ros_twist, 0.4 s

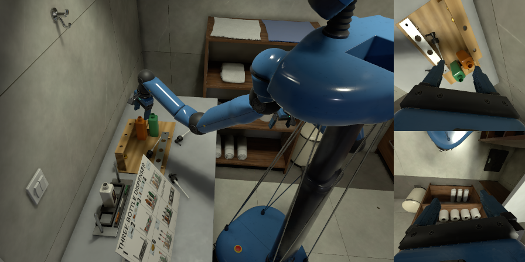R 250 -230 959, 24 -2 -97, 45 89 9, 94. L 676 362 1072, 22 8 -97, 97 8 22, 68. Base. Camera -352 888 1979, 56 -49 -67, -64 -77 2

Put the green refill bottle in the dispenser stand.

right_twist: {linear: {x: 0.000, y: 0.000, z: 0.000}, angular: {x: 0.00, y: 0.00, z: 0.00}}
right_gripper: {position: 0.094}
left_twist: {linear: {x: 0.079, y: -0.134, z: 0.032}, angular: {x: 0.05, y: 0.40, z: -1.26}}
left_gripper: {position: 0.068}
cmd_vel: {linear: {x: 0.000, y: 0.000}, angular: {z: 0.000}}
